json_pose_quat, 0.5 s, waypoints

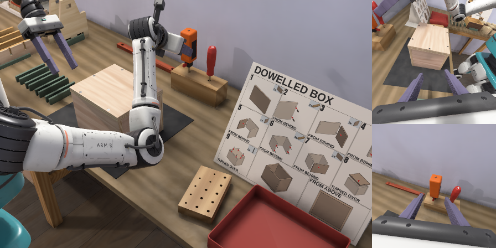R 710 -147 199, 79 13 -60, 11 -99 -7, 70. L 491 130 149, -17 -69 -70, -96 -5 28, 70. Base. Camera -192 -743 812, 65 40 -65, 54 -84 1
{"right": {"position": [0.710, -0.147, 0.199], "rotation": [0.055, -0.895, -0.033, -0.441], "gripper": 0.070}, "left": {"position": [0.491, 0.130, 0.149], "rotation": [0.346, 0.703, -0.596, 0.172], "gripper": 0.070}, "base": [0.000, 0.000, 0.000]}

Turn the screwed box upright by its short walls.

{"right": {"position": [0.645, -0.181, 0.207], "rotation": [0.184, -0.879, -0.164, -0.408]}, "left": {"position": [0.519, 0.086, 0.095], "rotation": [0.494, 0.660, -0.538, 0.175]}}
